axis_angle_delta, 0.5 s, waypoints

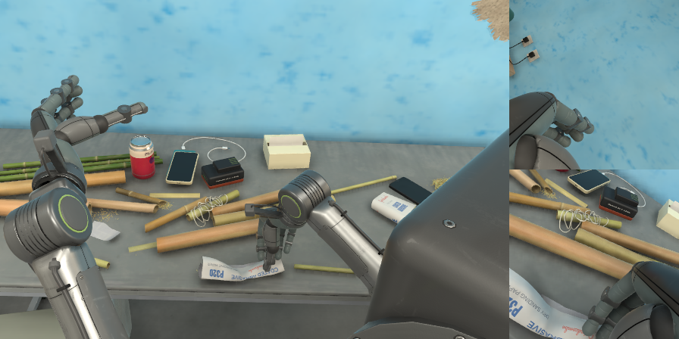R 568 -261 863, -7 21 -97, 78 -59 -19, 20, tips 18 36 148, 25 73 149, 5 75 149, -15 74 145, -33 76 130. L 703 3 1292, 24 -96 15, -97 -24 0, 114, tips 18 13 147, 25 -124 148, 5 -124 149, -15 -125 145, -33 -123 122. Camera 75 338 1641, 55 -61 -57, -71 -70 5

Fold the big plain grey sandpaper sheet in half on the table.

right position: -0.6 0.9 -0.2; rotation: 0.54 0.82 -0.16 3.1; gripper: 1.2; thumb: -0.1 0.2 0.0; index: 0.0 -0.5 0.0; middle: 0.0 -0.5 0.0; ring: 0.0 -0.3 0.0; little: 0.0 -0.3 0.0
left position: 0.0 0.0 0.0; rotation: -0.48 -0.87 -0.15 0.1
